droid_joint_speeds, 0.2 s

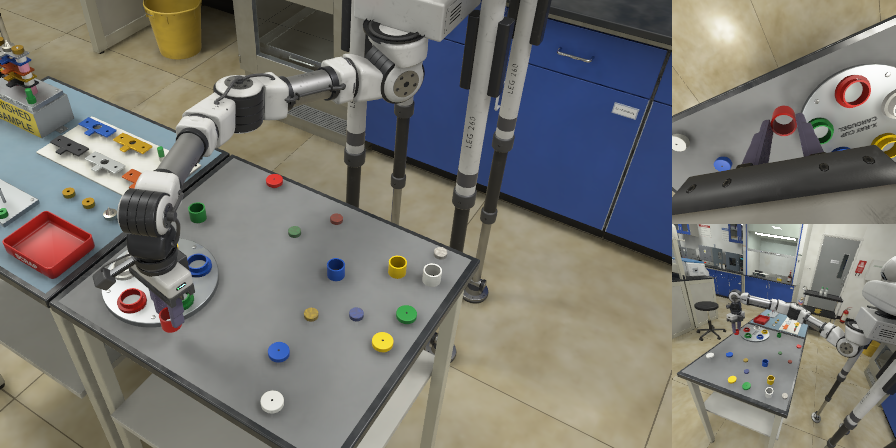R joints 31 97 -88 53 -86 96 -147, 912 -51 70, 2 0 -100, -18 -98 0, 33. Torso joints 521. Base. Camera 1393 579 972, -62 -39 -69, -53 85 0

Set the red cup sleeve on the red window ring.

[0.32, 0.03, 0.02, -0.04, 0.01, 0.03, -0.36, 0.73, 0.000, 0.000, 0.000, 0.00]
